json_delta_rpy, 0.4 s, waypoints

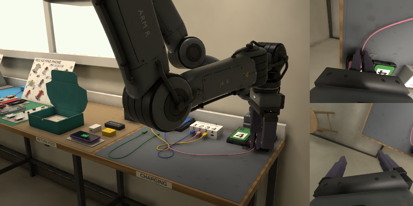R 385 74 214, 0 0 -100, 0 100 0, 94. L 481 412 31, 0 0 -100, -84 54 0, 11. Base. Camera 137 -654 526, -4 96 -29, 100 4 -3

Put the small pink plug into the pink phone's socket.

{"right": {"position": {"x": 0.3, "y": 0.5, "z": 0.1}}, "left": {"position": {"x": 14.1, "y": 25.1, "z": 9.0}, "rotation": {"roll": 2.4, "pitch": -2.1, "yaw": 0.6}, "grip": 0.00}, "base": {"forward": -0.2, "left": -0.3, "turn_left": 0.0}}
